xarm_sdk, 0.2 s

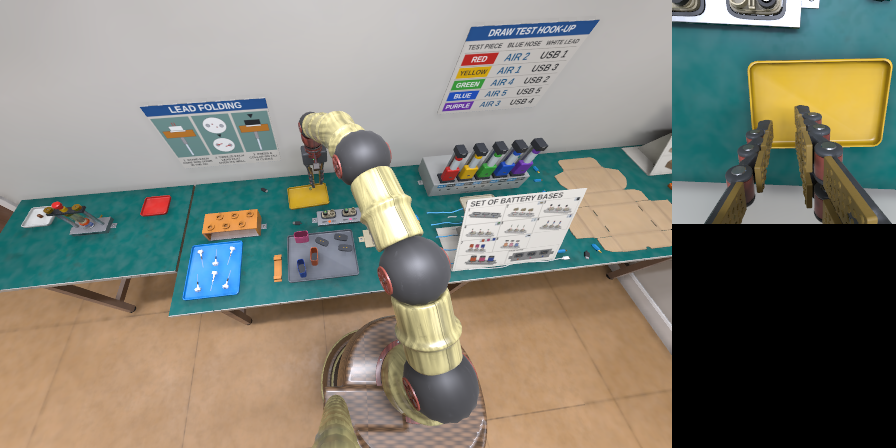R 746 282 105, -1 0 -100, -22 98 0, 21. Base. Camera 48 196 930, 51 0 -86, 1 -100 0
arm.set_servo_cartesian([746.2, 281.8, 104.8, -179.9, -0.4, -167.5])
arm.set_gripper_position(135)
base.move(0.0, 0.0, 0.0)

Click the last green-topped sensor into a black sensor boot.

arm.set_servo_cartesian([770.9, 309.6, 85.1, -180.2, 0.1, -152.0])
base.move(0.2, 0.2, 0.0)
